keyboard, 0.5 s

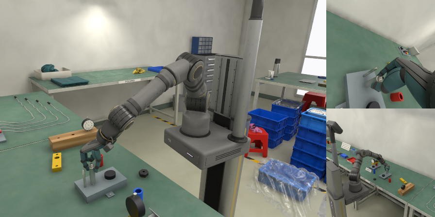R -224 437 653, 0 100 0, -98 0 22, 9, tips 14 24 105, 13 53 106, 5 38 58. Base. Camera 1324, 1 32 95, 100 -3 0

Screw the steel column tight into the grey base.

> x5 thumb -14 6 0 index 12 -6 0
